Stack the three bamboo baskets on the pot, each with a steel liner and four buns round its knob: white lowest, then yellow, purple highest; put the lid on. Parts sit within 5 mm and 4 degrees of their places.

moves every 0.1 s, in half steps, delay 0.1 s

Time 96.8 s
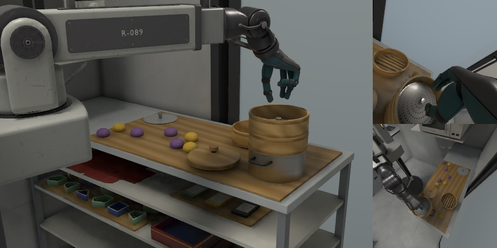C518 R556572533501600499582500557042t515519621i524577623m507576623r492531578l482532570e514522503

R441524578495500498500
R437542578494502496500
R432546573494502496500
R428548568494500496500
R425546561494500496500
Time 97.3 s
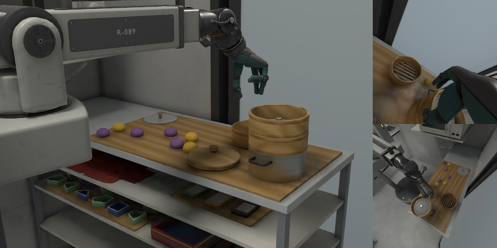C518 R540577553505600493583500556058t515511622i524584623m507584623r492531578l482532570e498525522

R420544555494502496500
R415544550495502498500
R414544546495500498500
R414546542494500496500
R417554536
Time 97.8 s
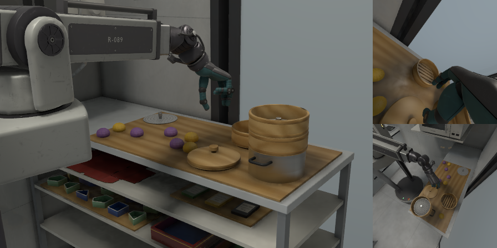C518 R517589568509599487584500555058t515511622i524584623m507584623r492531578l482532570e478535536

R427562532497500497500
R449570523495500498500
R469574514
R487562506498502501500
R496542502
